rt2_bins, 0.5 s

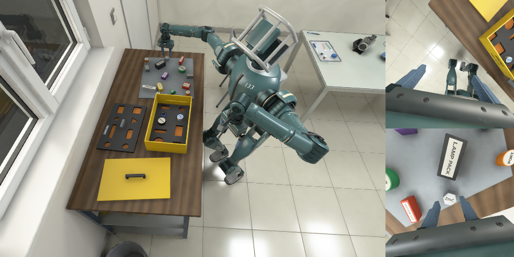R 209 -730 63, 0 0 -100, 71 -70 0, 47. L 348 231 323, 0 0 -100, 0 -100 0, 110. Base. Camera 772 586 1107, -31 -48 -82, -87 49 4

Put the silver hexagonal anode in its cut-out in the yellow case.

0 128 128 111 127 129 129 147 128 128 128 128 128 128 0 128 128 128
